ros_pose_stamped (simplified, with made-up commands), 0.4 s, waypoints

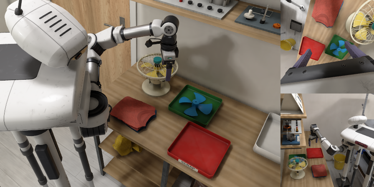R 559 267 338, 0 0 -100, 0 100 0, 110. Base. Camera 375 -647 1059, 5 73 -69, 100 -7 0
pose: {position: {x: 0.5595, y: 0.2673, z: 0.3378}, orientation: {x: 0.000, y: 1.000, z: 0.000, w: 0.000}}
gripper: {position: 0.1100}
base: {forward: 0.0000, left: 0.0000, turn_left: 0.000}

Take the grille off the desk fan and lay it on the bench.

pose: {position: {x: 0.5597, y: 0.2701, z: 0.3194}, orientation: {x: -0.032, y: 0.999, z: 0.000, w: 0.000}}
gripper: {position: 0.1060}
base: {forward: 0.0001, left: -0.0001, turn_left: 0.000}
